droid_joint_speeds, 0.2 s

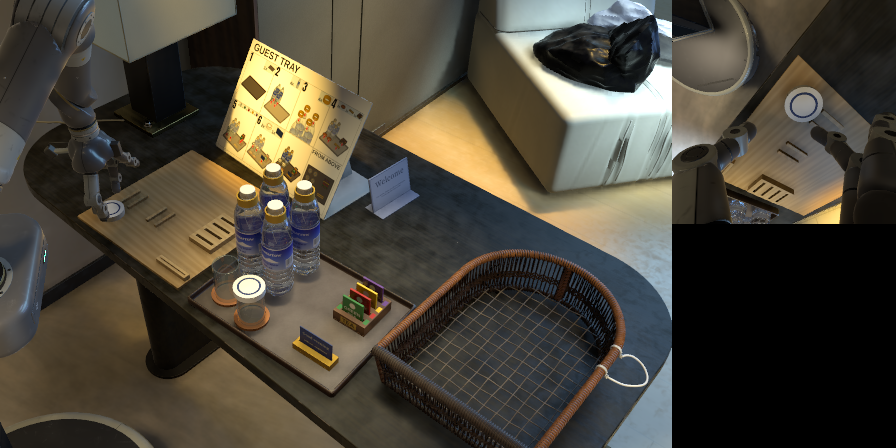R joints -35 41 42 119 -65 48 25, 241 432 843, 10 -3 -99, 25 97 0, 73, tips 0 -49 176, 30 119 162, 0 47 178, -30 122 160. Torso joints 750. Base. Camera 486 -960 1934, 15 74 -66, 98 -18 2

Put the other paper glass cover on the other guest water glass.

[-0.21, 0.25, -0.01, -0.26, -0.20, 0.04, -0.57, 0.51, 0.000, 0.000, 0.000, 0.000, 0.000, 0.000, 0.000, 0.000, 0.000, 0.000, 0.000, 0.000, 0.000, 0.000, 0.000, 0.00]
